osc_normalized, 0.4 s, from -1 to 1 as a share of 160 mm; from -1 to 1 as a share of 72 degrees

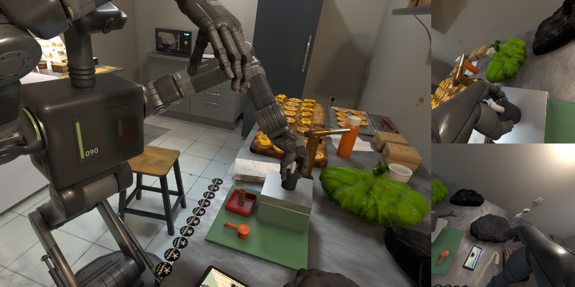R 434 46 502, 0 0 -100, 100 0 0, 96, tips 15 -12 123, 21 106 124, 4 106 125, -13 107 122, -28 104 102. L 512 360 165, -1 0 -100, -46 -89 1, 36, tips 16 -21 124, 24 -72 125, 5 -72 125, -10 -40 62, -21 -40 56. Base. Camera 716 -326 606, -53 71 -46, 78 62 7

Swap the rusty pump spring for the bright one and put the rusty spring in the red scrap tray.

[0.000, 0.000, 0.000, 0.000, 0.000, 0.000, -1.00, 0.000, 0.000, 0.000, 0.000, 0.000, 0.000, 0.000, 0.000, 0.000, 0.000, 0.000, 0.000, 0.000, 0.000, 0.000, 0.003, -0.002, -0.001, 0.000, -0.006, -0.621, 0.56, 0.000, 0.000, 0.000, -0.001, -0.002, 0.006, 0.000, 0.000, 0.000, 0.001, -0.005, -0.024, -0.005, -0.007, -0.021, 0.000, 0.000, 0.000]
